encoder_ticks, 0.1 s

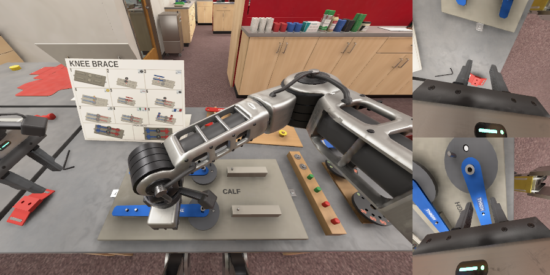R joints 87 -4 -100 114 -97 82 -151, 226 78 38, 0 -1 -100, -100 0 0, 40. L joints 116 97 -102 137 -82 102 -48, 260 350 151, -1 0 -100, -100 -1 1, 40. Torso joints 336. Base. Head 0 47. Camera 120 0 429, 68 0 -73, 0 -100 0
3037,2000,905,3340,949,2983,324,40,3370,3151,888,3607,1120,3209,1499,40,336,0,0,2048,2048,2583

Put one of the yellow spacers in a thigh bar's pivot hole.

3040,2000,909,3341,952,2986,325,40,3370,3151,888,3607,1120,3209,1499,40,336,0,0,2048,2048,2582
